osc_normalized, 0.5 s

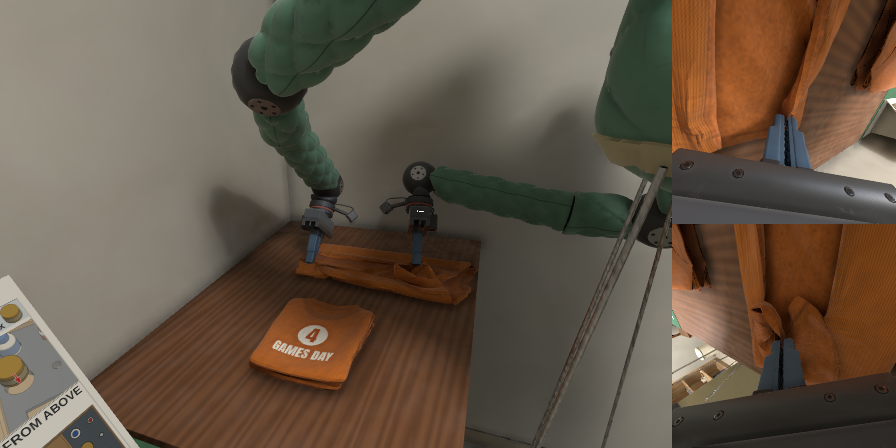R 566 -132 50, -36 46 -81, 55 -60 -59, 2. L 784 24 29, -30 55 -78, -38 68 63, 3. Base. Camera 26 562 501, 71 -59 -38, -65 -76 -4

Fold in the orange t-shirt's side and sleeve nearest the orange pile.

[0.002, 0.008, -0.001, 0.000, 0.000, 0.000, 1.00, -0.002, 0.006, 0.004, 0.000, 0.000, 0.000, 0.99, 0.000, 0.000, 0.000]
